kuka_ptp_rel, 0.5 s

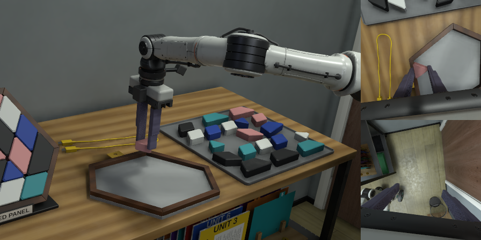R joints -40 125 36 75 118 -88 6, 483 -473 226, 0 0 -100, 0 -100 0, 128. L joints -32 101 14 72 -75 77 -88, 375 638 70, -1 -1 -100, -95 -30 1, 40. Torso joints 329. Base. Camera -821 1101 692, 83 -39 -39, -37 -92 11

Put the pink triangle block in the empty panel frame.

R: PTP_REL {A1 0.05, A2 0.00, A3 0.00, A4 0.06, A5 -0.01, A6 -0.01, A7 0.06}
L: PTP_REL {A1 -0.89, A2 -0.25, A3 -0.17, A4 -0.94, A5 0.35, A6 -1.05, A7 -0.32}
L: GRIP(30.1)
